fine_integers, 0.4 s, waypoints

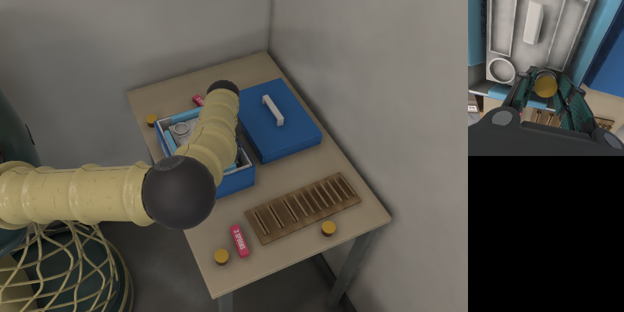R 667 -234 123, 0 0 -100, 99 -12 1, 42. Base. Camera 278 -939 1161, 31 52 -79, 86 -51 0
66664,-23376,12276,23406,20852,3,4229,0,0,0

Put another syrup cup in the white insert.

66629,-23370,13754,23402,20860,6,4255,3,5,2
